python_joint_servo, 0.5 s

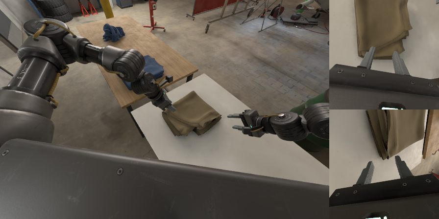R joints 90 74 -113 139 -41 -29 -172, 411 -306 147, 44 33 -83, 62 56 55, 55. L joints 94 25 -104 126 -48 -19 -55, 438 17 189, 18 -52 -84, -87 -48 11, 45. Torso joints 797. Base. Head 8 58. Camera 118 8 658, 53 7 -85, 14 -99 0
right.servo_j([1.571, 1.284, -1.967, 2.425, -0.707, -0.500, -3.001])
right.gripper.move(0.055)
left.servo_j([1.642, 0.435, -1.811, 2.197, -0.832, -0.328, -0.964])
left.gripper.move(0.045)
torso.move(0.797)
base.move(0.000, 0.000, 0.000)
head.move(0.138, 1.011)

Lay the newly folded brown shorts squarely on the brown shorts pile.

right.servo_j([1.573, 1.283, -1.967, 2.425, -0.709, -0.498, -2.999])
left.servo_j([1.533, 0.379, -1.869, 2.333, -0.785, -0.711, -0.926])
left.gripper.move(0.027)
